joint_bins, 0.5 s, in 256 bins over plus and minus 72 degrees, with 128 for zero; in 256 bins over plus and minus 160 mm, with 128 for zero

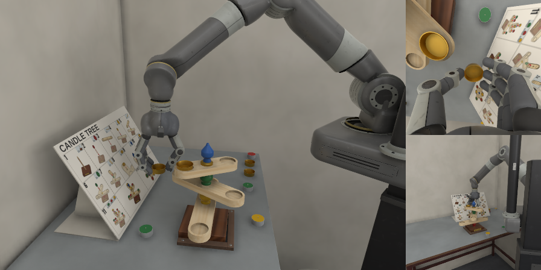R joints -33 44 20 87 -34 57 -7, 489 463 150, 3 4 -100, 62 78 5, 40, tips 0 -32 176, 30 28 178, 0 32 178, -30 27 178. Torso joints 784. Base. Camera -168 933 544, 66 -66 -34, -70 -71 3

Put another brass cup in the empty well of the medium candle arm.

121 112 135 131 126 145 117 42 128 127 128 128 128 128 128 129 128 128 128 128 128 128 128 128
